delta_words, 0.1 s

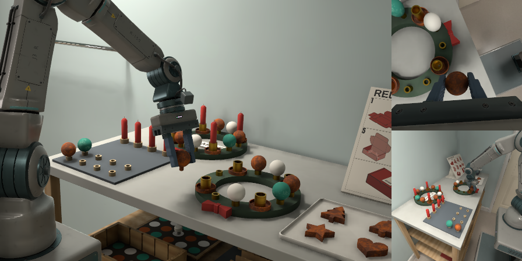R -19 396 1093, 24 92 -30, -80 1 -60, 42. Base. Camera 491, 1 28 96, 100 -3 0

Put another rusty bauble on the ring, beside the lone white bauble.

R right 49 down 8 near 30 cw 8 close 4 B500500500
